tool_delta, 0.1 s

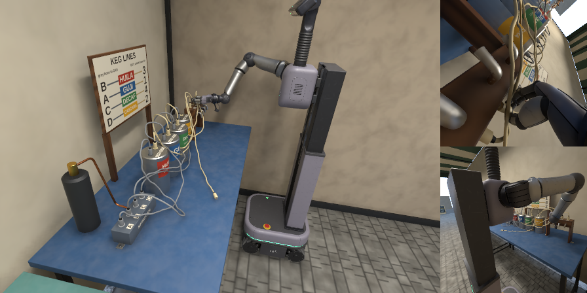R -143 484 1473, -92 7 38, -38 -12 -92, 7, tips 5 29 103, 19 48 105, 6 50 107, -8 36 47. Base. Camera 726, 3 48 88, 100 -5 0

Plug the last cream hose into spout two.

R504499500500501500493t509514496i499495498m499490495r500500500
